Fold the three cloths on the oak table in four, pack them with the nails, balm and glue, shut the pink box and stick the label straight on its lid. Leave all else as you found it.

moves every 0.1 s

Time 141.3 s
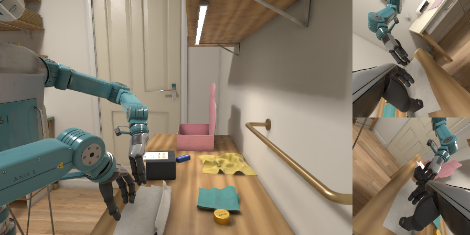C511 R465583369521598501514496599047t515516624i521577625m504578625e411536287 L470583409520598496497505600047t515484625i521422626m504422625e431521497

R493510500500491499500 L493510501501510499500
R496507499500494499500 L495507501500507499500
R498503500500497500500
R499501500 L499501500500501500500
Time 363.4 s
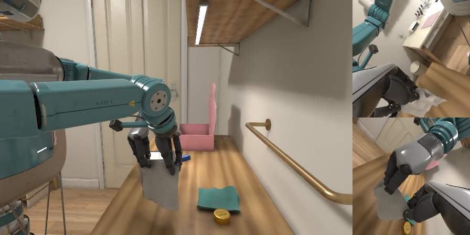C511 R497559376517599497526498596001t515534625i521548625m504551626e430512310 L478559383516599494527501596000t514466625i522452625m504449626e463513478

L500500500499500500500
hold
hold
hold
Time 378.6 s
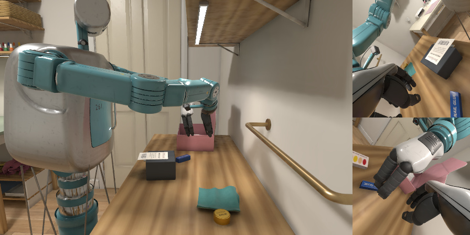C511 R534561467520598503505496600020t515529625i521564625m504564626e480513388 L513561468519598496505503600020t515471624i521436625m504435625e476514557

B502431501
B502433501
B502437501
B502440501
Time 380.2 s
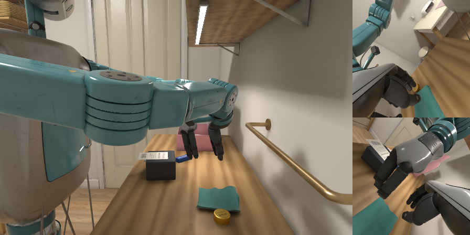C511 R532561404520598503504496600020t515529625i521564625m504564626e479513324 L511561405519598496504504600020t515471624i521436625m504435625e473514494

hold
hold
hold
R502503496500501500500t500496500i500504500m500504500 L502503497500501500500t500505500i500495500m500495500
R503507491t500495500i500505500m500505500 L503507493
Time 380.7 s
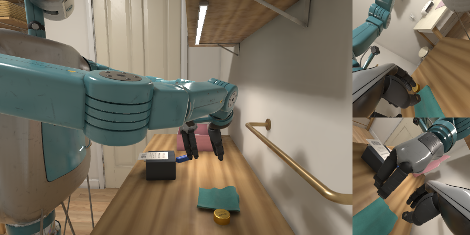C511 R532561403520598503504496600020t515529625i521564625m504565626e478513324 L511561404519598496505503600020t515471624i521436625m504435625e473514493

R505512486500502501500 L505512489501502501500
R506515484501503502500 L506515486501503501500
R507517483501504501500 L507517485501504501500
R506518483501504501500 L507518486500504501500
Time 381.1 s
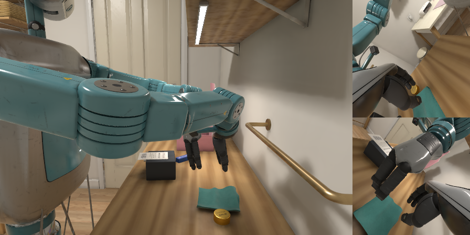C511 R535567396518598503508496600030t515524625i521569625m504569626e477517320 L514567399517598496509502600030t515476624i521431625m504431625e476517487

R506519484501504501500 L507518487500503501500
R506519484500503501500 L507519487501503501500
R506520485500503501500 L506520487501503501500
R506520486501503501500 L506521488501503501500
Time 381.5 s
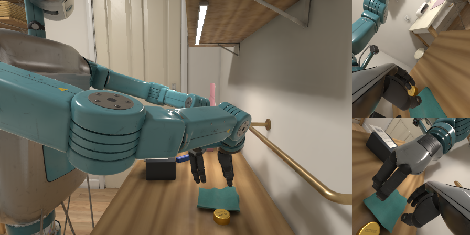C511 R537575390517599503513495599030t515524625i521569625m504569626e476521318 L517575393515599496514502599030t515476624i521431625m504430625e478522479

R505521487501503501500 L506521489501503500500
R505521488501503501500 L506521489501502500500
R504523490501502501500 L505522491501502501500
R503523494501502501500 L504523494
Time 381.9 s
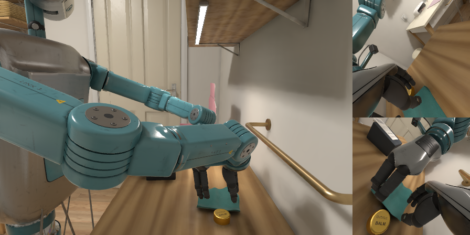C511 R539584385515599504517494598030t515524625i521569625m504569626e474526318 L519584389514599497517500598030t515476624i521431625m504430625e479526471

R502522497 L502522498501501500500
R500519500 L500519500e499506495
R500514500 L500514500e499504497
R500511500 L500510500e499503498
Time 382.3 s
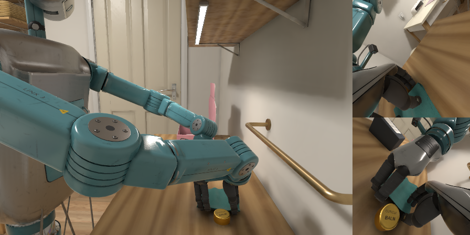C511 R540592384515599504518493598030t515524625i521569625m504569626e473530321 L519592388513599498518500598030t515476624i521431625m504430625e479529468

L500506500
R500502500
hold
hold
Rt501507500i500495500m500494500 Lt500495500i500504500m500505500
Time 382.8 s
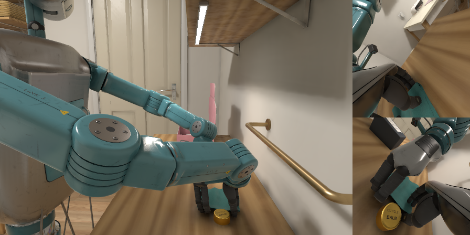C511 R540593384515599504519493598030t515524625i521569625m504569626e473530322 L519593388514599498518500598030t515476624i521431625m504430625e479530468

hold
Ri500495500m500494500 Li500504500m500505500
Rt501506500i500495500m500494500 Lt500495500i500504500m500505500
Rt500506500i500495500m500494500 Li500504500m500505500
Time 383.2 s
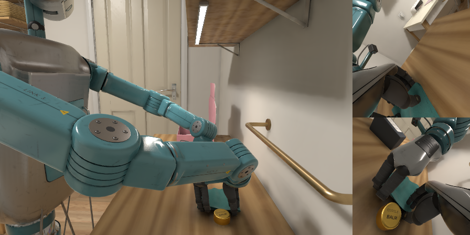C511 R540593384515599504519494598020t515529625i521564625m504563626e473530322 L519593388514599498518499598022t515472624i521435625m504436625e479530468

Rt500507499i500495500m500494499 Lt501495500i500504500m500505500
Rt501507499i500495500m500494499 Lt501495500i500504500m500505500
Rt501507500i500495500m500495500 Lt501495500i500504500m500505500
Ri500494500m500495500 Lt501494500i500505500m500506500
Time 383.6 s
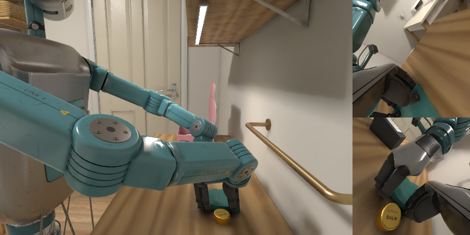C511 R540593384515599504518493598005t515536625i521558626m504554625e473530322 L519593388514599498518500598012t514469625i521441625m504443626e479530468

Rt500505500i500493500m500495500 Lt501493500i500505500m500506500
Rt500508499i500492499m500495500 Lt501493499i500505500m500506499
Rt500509499i500497499m500494500 Li500506500m500507499
Rt501508498i499492498m500498499 Lt501497499i500507500m500507499
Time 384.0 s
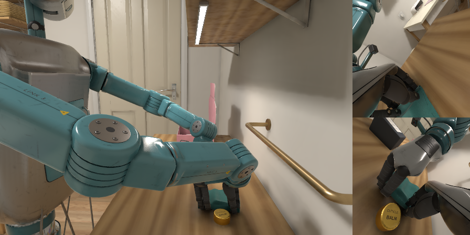C511 R540593384515599504519493598000t515538626i521553626m504551627e473530322 L519593388514599498518500598004t515465625i521445626m504447627e479530468

Rt501513496i499491497m501496497 Li500508498
Rt501515495i499489496m501495497 Lt501494499i499504499m500504498
Lt501488497i499505498m500504497
Lt502484496i499507498m501506497
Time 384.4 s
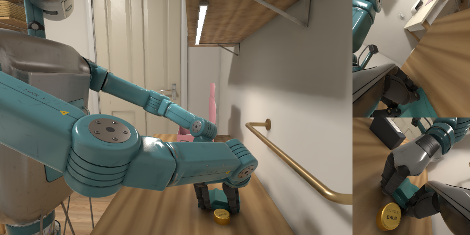C511 R540593384515599504518493598000t515539626i522552626m504551626e473530322 L519593388514599498518500598002t514466625i521449626m504449627e479530468

Lm501506497
hold
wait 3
R500498501 L500499502
R500494502 L500495504
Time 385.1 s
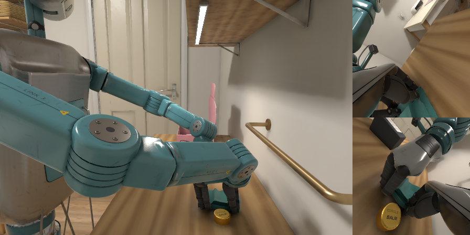C511 R540593384515599504518493598000t515539626i522552626m504551627e473530322 L519593388514599498518500598001t515464625i522448626m504449627e479529468

R501488503e503491496 L500488505
R500483505t501512496i499492497e504489496 L500483505t501487496
R499482505t501509498i499493498m500496498e503490496 L499482505
R499482505e503491496 L499482505
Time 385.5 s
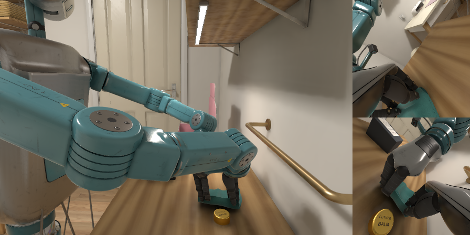C511 R540587386515599504518493598000t515539626i522553626m504551626e474527320 L519587390514599498518500598000t515464625i522448626m504449627e479526471

R499482504500499500500e503491497 L499482505
R499482504t500509497 L499481504499499500500
R498482505499498499500 L498481503499498500500
R498481505498498499500 L497482504500498500500
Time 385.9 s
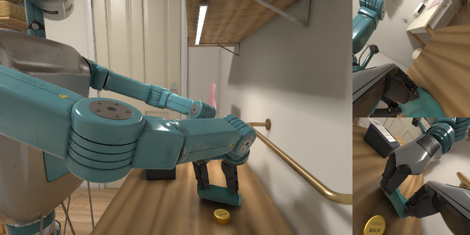C511 R539579388515599504517494598000t515539626i522553626m504550626e475523319 L519579392514599497517500599000t515464625i522448626m504449627e479523475

R498482505498498499500 L497482503500498499500
R498482504499498500500 L498482503499498499500
R497482504499498500500 L496482503499498500500
R496482504499498499500 L496482503499498500500
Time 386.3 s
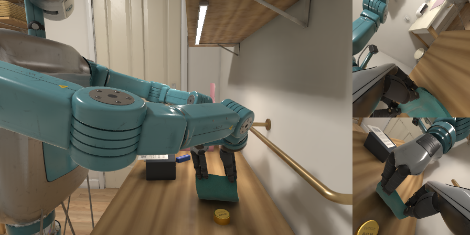C511 R538572390516599502514496599000t515539626i522553626m504550626e476519319 L518572393515599497515501599000t515464625i522448626m504449627e479520479

R496482504499498499500 L496482502499498499500
R496483504499498500500 L495483502500498499500
R496484504499498500500 L496484502500498500500e500489507
R496486503499498500500 L496486502500498500500
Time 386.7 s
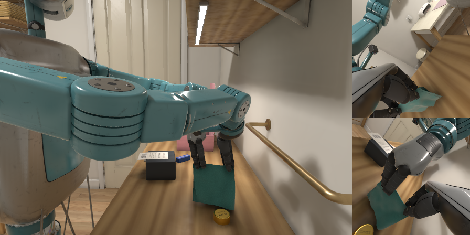C511 R536564392517599501511497599000t515539626i522553626m504550626e477515318 L516564394517599497511501599000t515464625i522448626m504449627e479516482

R497489501 L497490501
R498493501499499500500 L498493500
R499497501 L499496500
R500499501
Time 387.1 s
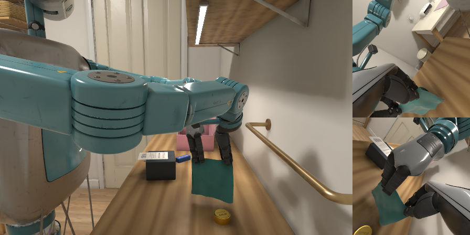C511 R535561392517599500510498600000t515539626i522552626m504550626e478513318 L515561394517599497510501599000t515464625i522448626m504449627e479514483

hold
hold
hold
hold
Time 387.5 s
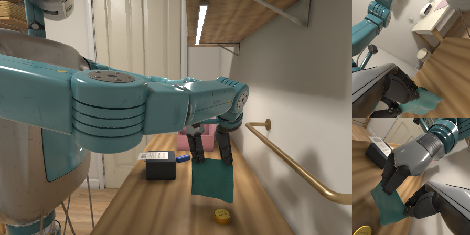C511 R535560392517599500509498600000t515539626i522552626m504550626e478513318 L515560394517599497510501599000t515464625i522448626m504449627e479514483

hold
hold
hold
hold
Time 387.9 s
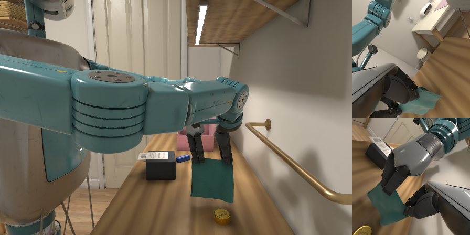C511 R535560392517599500509498600000t515539626i522552626m504550626e478513318 L515561394517599497510501599000t515464625i522448626m504449627e479514483

hold
hold
hold
hold
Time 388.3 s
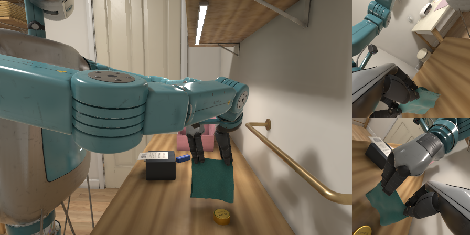C511 R535561392517599500509498600000t515539626i522552626m504550626e478513318 L515561394517599497510501599000t515464625i522448626m504449627e479514483

hold
hold
R499494498500500499500e500494496 L499494498499499499500
R498488496e500491492 L498488495
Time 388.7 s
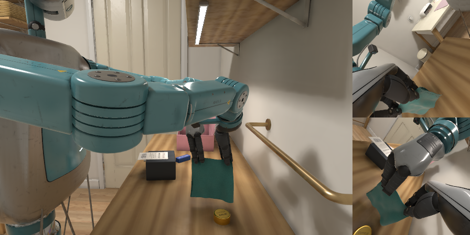C511 R535560392517598500509499600000t515539626i522552626m504550626e478512317 L515560394517598497510502600000t515464625i522448626m504449627e479514483

R497480493501499499500e500489490 L497480493
R496476492501498500500 L496475491500499500500
R497471490501498500500 L496471489499498500500
R496472491 L495472489499498499500
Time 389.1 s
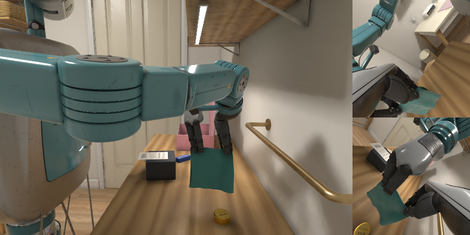C511 R534551389518598501508497600000t515539626i522552626m504550626e477508313 L514551391518598496508502600000t515464625i522448626m504449627e481509481

R496475492500499499500 L496475491499498499500
R497479493500498499500 L497479492
R498484494 L498484494
R499488496 L498488496500499500500
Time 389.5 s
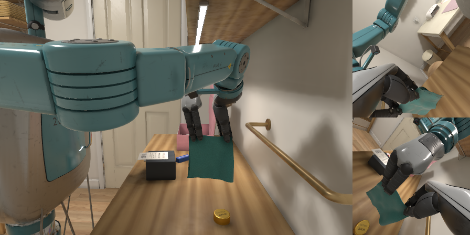C511 R533541386519598502505497600000t515539626i522552626m504550626e477504310 L512541387519598496506503600000t515464625i522448626m504449627e482505479

R499494498 L499494498
hold
L500500500
hold
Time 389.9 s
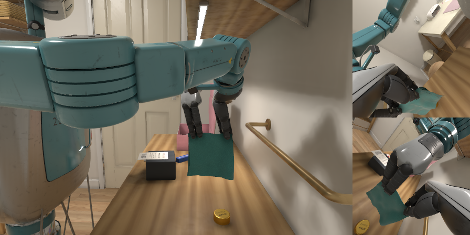C511 R532539385519598502505497600000t515539626i522552626m504550626e477503309 L512539386519598496505503600000t515464625i522448626m504449627e482504478

hold
hold
hold
B500504500
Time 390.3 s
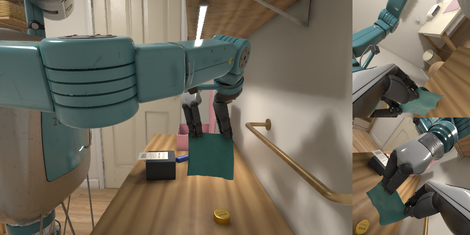C511 R532539385519598502505497600000t515539626i522552626m504550626e477503309 L512539386519598496505503600000t515464625i522448626m504449627e482504479

B500511500
B499519500
B499526500
B499533500
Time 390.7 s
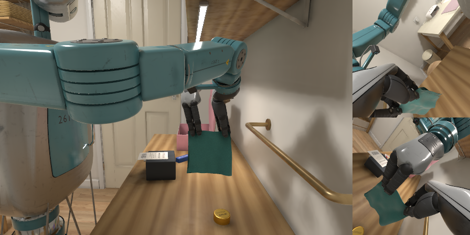C511 R533539392519598502505497600000t515539626i522552626m504550626e477503317 L512539394519598496505503600000t515464625i522448626m504449627e482504486

B499540499
B499547499
B499553500
B498558500
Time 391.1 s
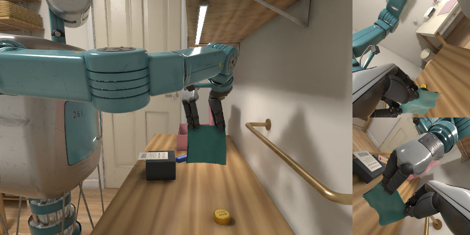C511 R533539412519598502505497600000t515539626i522552626m504550626e477503337 L512539414519598496505503600000t515464625i522448626m504449627e483504506

B498561499
B498564499
B498567500
B498570500
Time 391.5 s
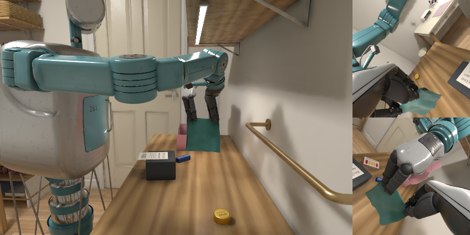C511 R534539440519598502506497600000t515538626i522552626m504550626e478503365 L513539442519598496505503600000t515464625i522448626m504449627e484504534

B498570499
B498570499
B498569499
B498567500
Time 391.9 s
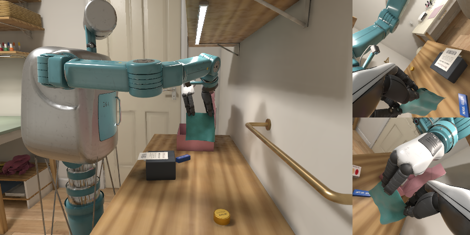C511 R535539471519598502506497600000t515538626i522552626m504550626e479503396 L514539473519598496506503600000t515464625i522448626m504449627e485504565

Rt500510497 B499564500
B499560500
B498556499
B498551499
